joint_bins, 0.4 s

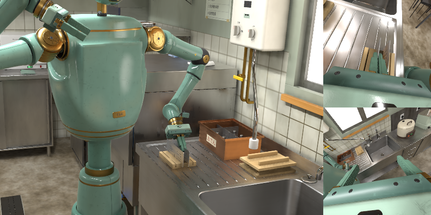R joints 35 75 18 132 -89 92 -22, 313 -255 1518, 51 70 -51, 79 -61 -4, 110. L joints 11 77 -103 114 -59 -59 -31, 162 343 962, 70 -24 -67, -31 -95 2, 2. Torso joints 566. Base. Camera 1472 -931 1656, -73 63 -26, 64 76 4

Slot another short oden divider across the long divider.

128 128 128 128 128 128 128 255 128 133 128 135 129 129 125 1 128 128 128 128
